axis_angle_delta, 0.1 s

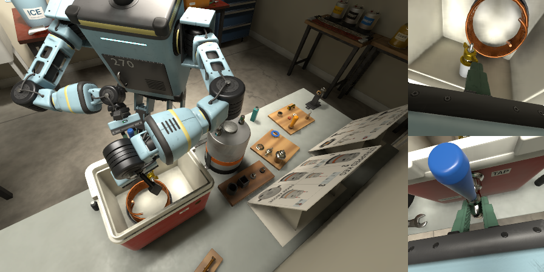R 389 88 913, 49 47 -73, 71 -71 2, 21. L 519 181 966, -32 -10 -94, 71 -68 -17, 0. Base. Camera 799 401 1542, -64 -8 -76, -19 98 6

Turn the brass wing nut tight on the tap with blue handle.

right position: 0.0 0.0 0.0; rotation: 0.88 0.14 0.46 0.1; gripper: 0.0
left position: 1.2 -1.0 -1.9; rotation: 0.10 -0.99 -0.06 0.2
base: 0.0 0.0 0.0
